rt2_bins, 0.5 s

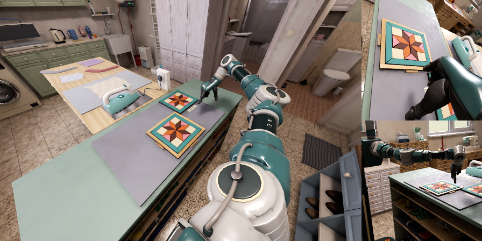R 389 -625 154, -1 0 -100, 52 85 0, 70, tips 15 -12 123, 16 101 125, 7 44 74, -10 40 66, -22 39 59. Base. Head -48 44. Camera 107 -69 574, 48 -53 -70, -75 -66 0

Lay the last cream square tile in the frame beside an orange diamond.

0 128 127 129 128 128 128 68 128 128 128 128 128 128 128 128 128 128 128 128 128 128 128 128 128 128 128 128
